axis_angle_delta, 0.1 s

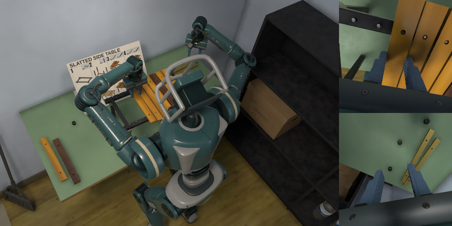R 422 -407 273, 1 0 -100, 82 58 0, 42. L 418 -12 230, -2 0 -100, -15 -99 1, 31. Base. Camera -384 540 1416, 41 -42 -81, -64 -77 7

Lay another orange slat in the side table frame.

left position: 0.0 0.0 0.0; gripper: 0.0
base: 0.0 0.0 0.0
